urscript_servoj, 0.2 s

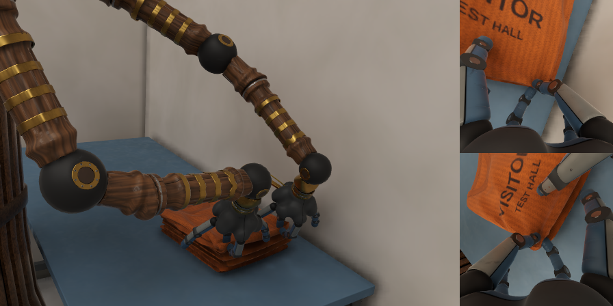R joints 28 29 -76 77 60 -73 107, 557 106 895, -19 52 -83, 29 -78 -55, 0, tips 0 1 176, 116 0 177, 7 20 174, -116 0 177. L joints 8 65 -119 42 78 -82 -24, 710 235 895, -20 51 -84, -29 78 55, 0, tips 0 1 177, 116 0 177, -4 -17 175, -116 0 177. Torso joints 613. Base. Camera 588 -1001 1489, -4 95 -30, 100 6 7
servoj([0.4838, 0.5074, -1.3312, 1.3463, 1.0457, -1.2742, 1.8758]) # right
rq_move(255) # right
set_thumb([0.000, 0.001, 0.176]) # right
set_index([0.116, 0.000, 0.177]) # right
set_middle([0.007, 0.020, 0.174]) # right
set_ring([-0.116, 0.000, 0.177]) # right
servoj([0.1458, 1.1374, -2.0850, 0.7278, 1.3538, -1.4343, -0.4222]) # left
rq_move(255) # left
set_thumb([0.000, 0.001, 0.177]) # left
set_index([0.116, 0.000, 0.177]) # left
set_middle([-0.004, -0.017, 0.175]) # left
set_ring([-0.116, 0.000, 0.177]) # left
set_torso([0.613])
set_base([0.000, 0.000, 0.0000])

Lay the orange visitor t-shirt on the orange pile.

servoj([0.4954, 0.4897, -1.2955, 1.2966, 1.1304, -1.2588, 1.7730]) # right
set_thumb([0.000, 0.024, 0.157]) # right
set_middle([0.000, -0.011, 0.153]) # right
servoj([0.0118, 1.0864, -2.0757, 0.5100, 1.3609, -1.4723, -0.4998]) # left
set_thumb([0.000, -0.024, 0.157]) # left
set_middle([0.000, 0.017, 0.150]) # left
set_ring([-0.115, 0.000, 0.177]) # left
set_base([0.000, 0.000, -0.0001])
